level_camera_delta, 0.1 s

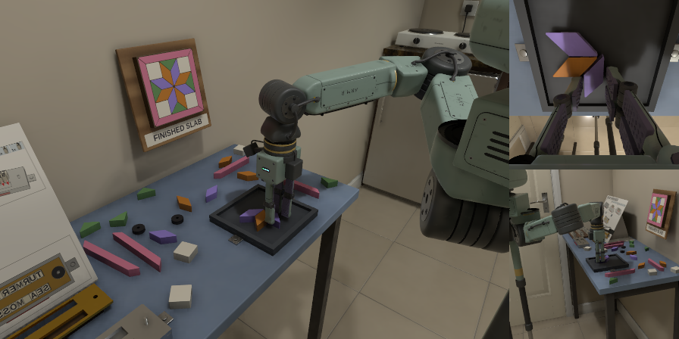R 54 445 623, 0 100 0, 63 0 78, 30. Base. Camera 486, 1 48 88, 100 -2 0

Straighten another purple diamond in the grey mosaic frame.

R500500500500500500490 B500500500
